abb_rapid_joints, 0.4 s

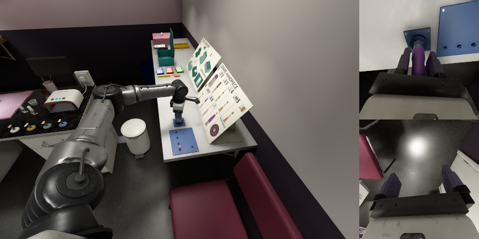R joints 23 62 -32 103 64 -90 26, 443 -438 21, 0 0 -100, 0 -100 0, 94. L joints 48 77 -57 79 83 -81 -34, 451 627 78, -1 0 -100, -56 -83 0, 39. Torso joints 311. Base. Head 65 46. Camera 194 73 662, 30 63 -72, 91 -43 0
T_ROB_R: MoveAbsJ [23.2,62.1,-31.8,103.3,63.8,-90.4,26.3], vmax, fine, tool0;
T_ROB_R: g_MoveTo 94.0;
T_ROB_L: MoveAbsJ [48.2,77.2,-57.2,78.9,83.1,-80.7,-34.5], vmax, fine, tool0;
T_ROB_L: g_MoveTo 38.8;
Set_torso [311.5];
Set_base [0.0,0.0,0.0];
Set_head [64.8,46.0];

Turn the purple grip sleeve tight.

T_ROB_L: MoveAbsJ [46.4,77.1,-54.9,78.8,82.9,-80.9,15.7], vmax, fine, tool0;
Set_base [-0.2,0.0,0.0];
